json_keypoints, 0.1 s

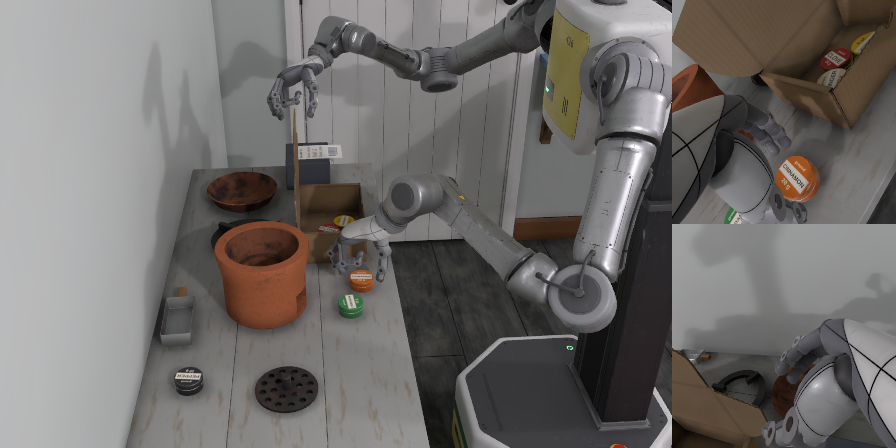R 680 -198 221, 0 71 -71, 100 -1 -1, 53, tips 13 16 134, 26 85 135, 7 85 135, -11 43 71. L 556 198 40, 0 0 -100, -90 43 0, 63, tips 12 -11 134, 26 -90 135, 7 -91 135, -11 -43 71. Base. Camera 656 1444 912, -3 -85 -52, -100 5 -2
{"right": {"points": [680.1, -282.3, 305.9, 643.8, -197.3, 221.2, 716.4, -197.7, 220.8], "thumb": [13.0, 16.3, 134.0], "index": [26.0, 85.2, 135.3], "middle": [7.1, 85.1, 135.2], "ring": [-10.7, 43.3, 71.1]}, "left": {"points": [555.8, 198.4, 160.3, 518.2, 215.9, 40.3, 593.0, 180.3, 40.3], "thumb": [12.1, -11.5, 134.2], "index": [25.9, -90.5, 135.5], "middle": [7.0, -90.6, 135.1], "ring": [-10.8, -43.5, 71.4]}, "base": [0.0, 0.0, 0.000]}

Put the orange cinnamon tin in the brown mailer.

{"right": {"points": [680.3, -282.4, 305.7, 644.1, -197.4, 221.0, 716.5, -197.8, 220.6], "thumb": [12.8, 16.3, 133.9], "index": [26.0, 85.4, 135.3], "middle": [7.1, 84.9, 135.2], "ring": [-10.8, 44.0, 70.7]}, "left": {"points": [555.6, 197.8, 141.1, 518.2, 215.4, 21.0, 593.1, 179.7, 21.2], "thumb": [11.9, -11.3, 134.2], "index": [25.8, -90.2, 135.5], "middle": [7.3, -90.6, 135.1], "ring": [-10.8, -43.5, 71.5]}, "base": [0.0, 0.1, 0.000]}
